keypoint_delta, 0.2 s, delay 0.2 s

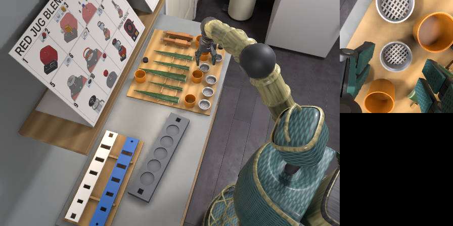R 180 1269 1089, 1 100 -1, -100 1 -4, 69. Base. Camera 2223, 0 86 52, 100 0 0

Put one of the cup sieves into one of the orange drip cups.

R500521501 B500500500
